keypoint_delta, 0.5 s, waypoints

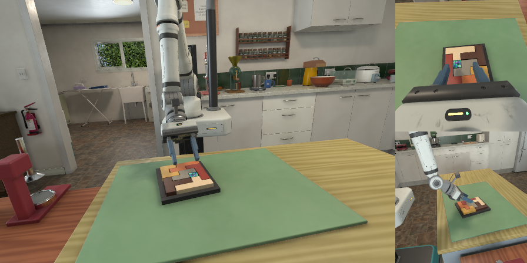R -48 240 526, 21 65 -73, -96 0 -28, 56. Camera 312, -2 29 96, 100 5 0

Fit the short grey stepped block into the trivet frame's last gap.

R495466518552500515448500485
